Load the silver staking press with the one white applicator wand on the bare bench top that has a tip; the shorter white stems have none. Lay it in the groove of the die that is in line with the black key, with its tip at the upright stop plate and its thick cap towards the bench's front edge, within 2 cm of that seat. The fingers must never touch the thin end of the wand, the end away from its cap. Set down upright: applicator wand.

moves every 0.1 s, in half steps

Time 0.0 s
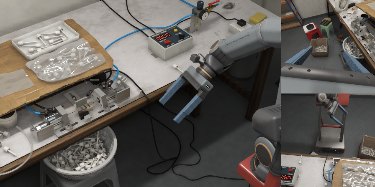C542 R533793553435566462468522592128e616677509

R500500500500500500491
R500502506503498500500
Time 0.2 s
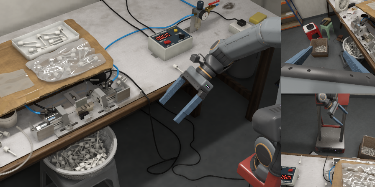C542 R533793553435566462468522592128e616677509

R502504516504494501482
R505508530507490501500
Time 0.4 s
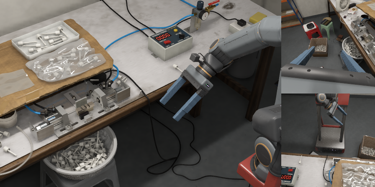C542 R533793555436566461465520592110e616677510

R507512545509486503491
R506516563509482505500
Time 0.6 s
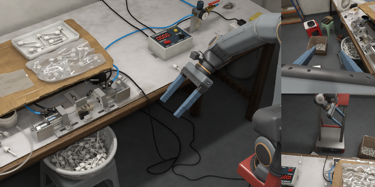C542 R534795561438567460459516590101e614677515

R508520582509478508491
R510520595512476511500
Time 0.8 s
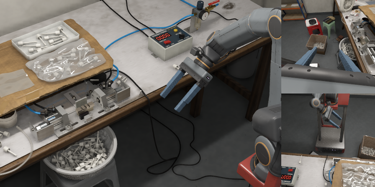C542 R535797571439566456451511586092e610679525

R511522604515472514491
R512522607517470514500
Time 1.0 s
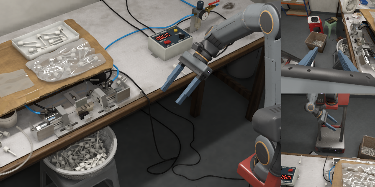C542 R536800583441565453441503580083e607683537

R512524610519470515491
R512524610522468515500
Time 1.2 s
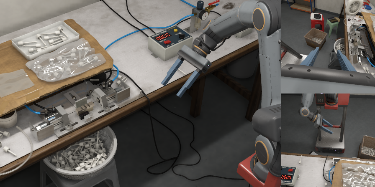C542 R538803595443566451431494572074e605688548

R512526610523468516491
R513526609527464512500
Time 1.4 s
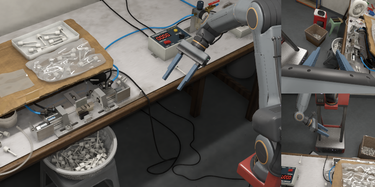C542 R539805607445567449423483561065e603694558

R514530613534460508491
R514530610541458503500
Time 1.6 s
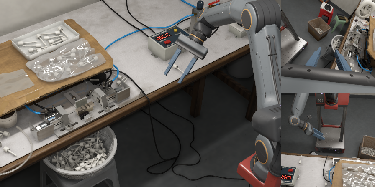C542 R541809619452572451415474545056e601701566

R517532610545454499491
R516534606545452493500
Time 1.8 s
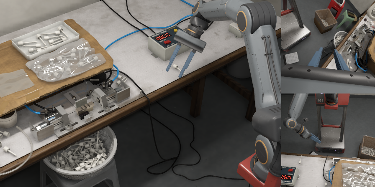C542 R543812632461581456408469524047e599706571

R517534604545452490493
R517532599543452486500
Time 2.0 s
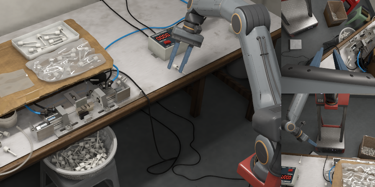C542 R545816643472589463404471501040e596711576

R515532594543452483500
R514534596539452482500
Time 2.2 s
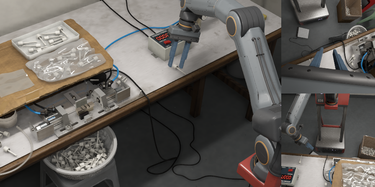C542 R547820653484595473405478480040e593715578

R516538603535450483500
R513546603529450484500
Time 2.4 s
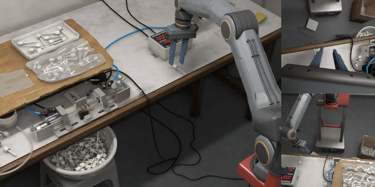C542 R549825665494598482410487459040e590721582

R513548594522454485500
R508548576514464488500
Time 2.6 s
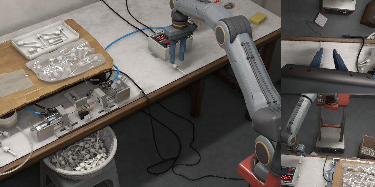C542 R550830674502599488417495444040e587730587

R504546556510474490500
R502538535507486493500
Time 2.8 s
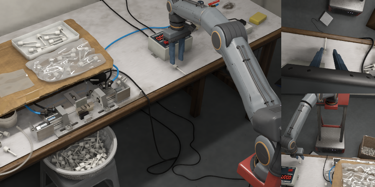C542 R550835680506599491422499437040e585738590

R500528517
R499516507
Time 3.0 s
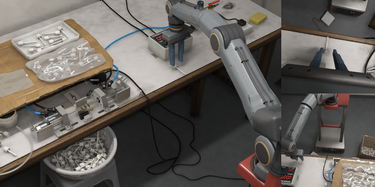C542 R551838681507599492422500437040e584741592

hold
hold
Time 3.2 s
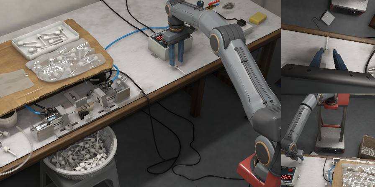C542 R551838681507599492422500437040e584741592

R500500500
R499504504
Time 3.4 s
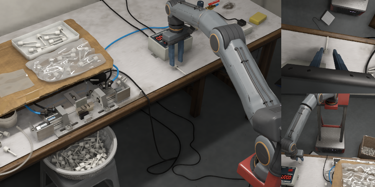C542 R550838681507599492422500437040e584741592

R499510510
R499520516
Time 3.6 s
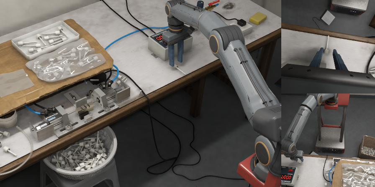C542 R550840683507599492422500437040e584743592

R499526516
R499528510
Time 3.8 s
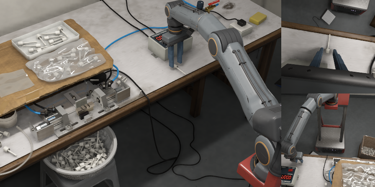C542 R550843684507599492422500437040e584747594

R500522506
R500518503
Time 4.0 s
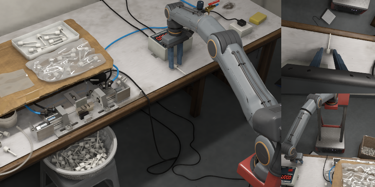C542 R550846685507599492422500437040e583750595

R500512503
R500508500
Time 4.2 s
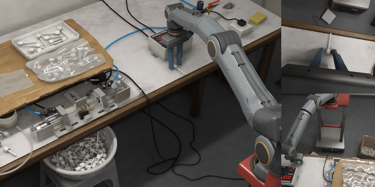C542 R550847685507599492422500437040e583751595

hold
hold
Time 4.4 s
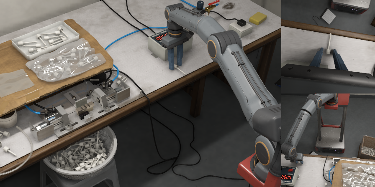C542 R550847685507599492422500437040e583751595

R500498500500500500472
hold
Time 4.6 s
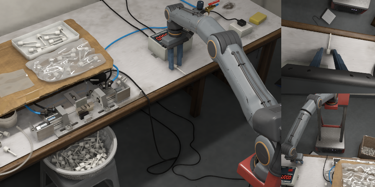C542 R550847685507599492422500437040e583751595

hold
hold
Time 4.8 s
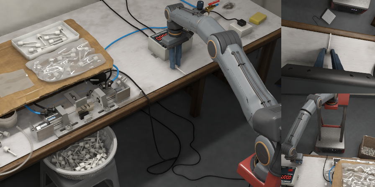C542 R550847685507599492422500437018e583750595

hold
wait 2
R500494500
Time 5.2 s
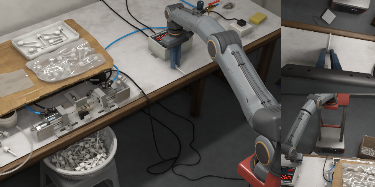C542 R550847685507599492422500437018e583750595

R500486500
R500474497
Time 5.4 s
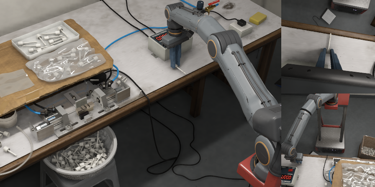C542 R550845685507599492422500437018e584750595

R501464493
R504460490
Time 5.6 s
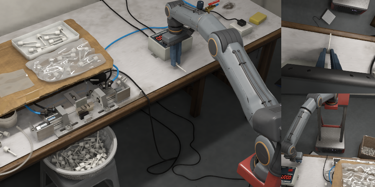C542 R550841684507599492422500437018e584747594

R505466486
R504474487
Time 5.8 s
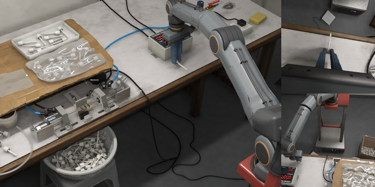C542 R551838683507599492422500437018e584743592

R503484491
R503494494
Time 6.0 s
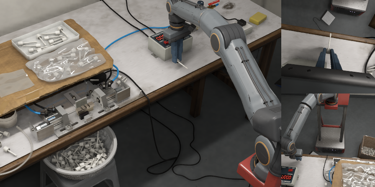C542 R551836682507599492422500437018e585741592

hold
R500498500
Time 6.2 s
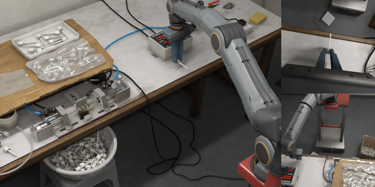C542 R552836681507599492422500437018e585740591

hold
hold
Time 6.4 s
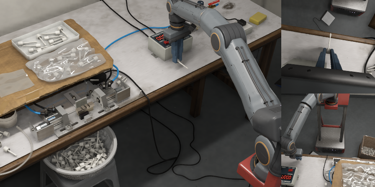C542 R551835682507599492422500437018e585740591

hold
R500494492499496501500
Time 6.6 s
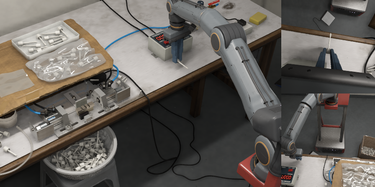C542 R551835681507599492422500437018e585740591

R497486480497490500500
R491476466497480500500
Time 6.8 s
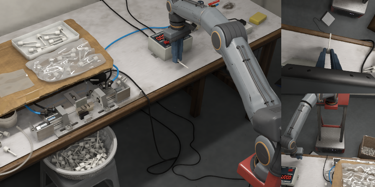C542 R551833679507599491426499433018e585738590

R484474450494470500500
R474466431493460502500
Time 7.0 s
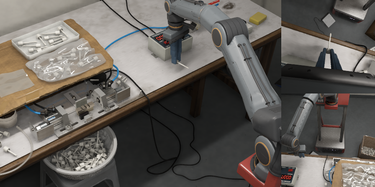C542 R549830672508599490435498424018e584732587

R462466418494448503500
R451466407493438504500
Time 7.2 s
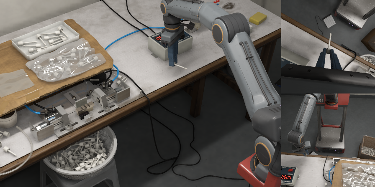C542 R544826662509599491454496411018e583724581

R445470404493434504500
R439476404493430504500
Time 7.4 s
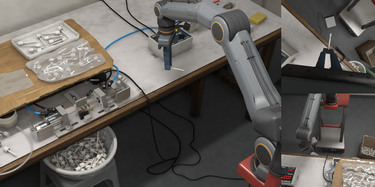C542 R537823652510599491479493403018e580717574

R435478406495428506500
R432486409495426506500
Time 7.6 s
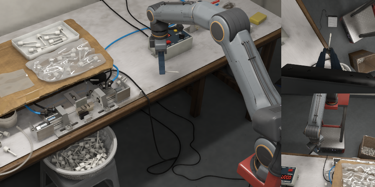C542 R530821641510599492507491401018e578711567

R430486409495426506500
R427490412496424507500
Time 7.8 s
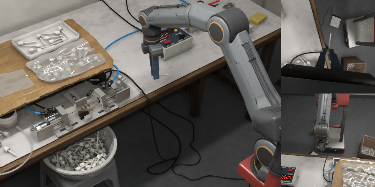C542 R522820631510599493536490407018e575707561

R424492412496424507500
R423496416499424507500
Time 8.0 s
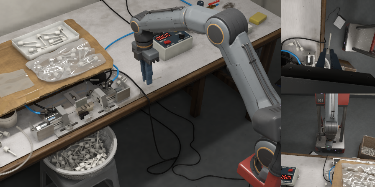C542 R513819621510599496561491422018e573704555

R417498416499420507500
R417500419499422507500
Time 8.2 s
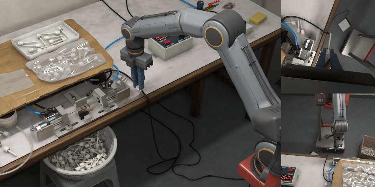C542 R504819612508600499582492444018e570703550

R414504422499420507500
R412506425500420508500
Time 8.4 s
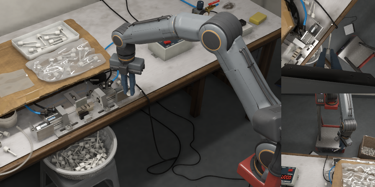C542 R495820603506600501596494472018e567702545

R409512428502420507500
R405516432503420508500
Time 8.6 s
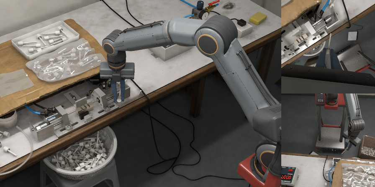C542 R484821595503600504600497503018e563703541

R403520439503420508500
R407526453504424507500
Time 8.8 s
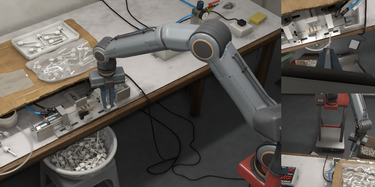C542 R474824588499600505594499533018e558705538

R409534469506432505500
R425536489506452505500
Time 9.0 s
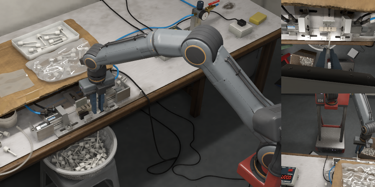C542 R464828585497600507584499555018e553709537

R445534506503472506500
R464526512502488504500
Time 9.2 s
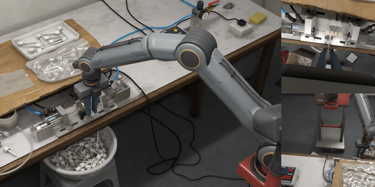C542 R458831587494600508579500561018e549713538

R479516513
R492506509
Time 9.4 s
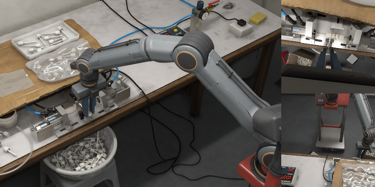C542 R457832588494599508579500562018e547716539

hold
hold
hold
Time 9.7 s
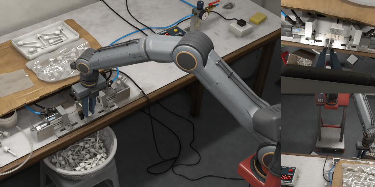C542 R457833588494599508579500561018e547716539

hold
R500502503
R497504506
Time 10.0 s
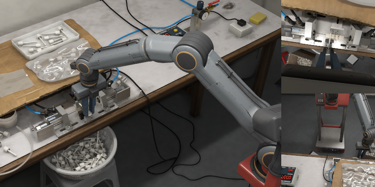C542 R457833588494599508579500561018e547716539

R499506507
R499506507
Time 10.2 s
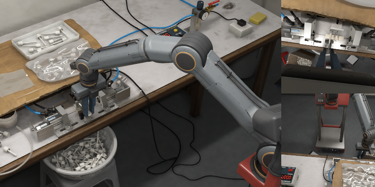C542 R456834589494599508579500561018e546717539

R496506507
R497508506
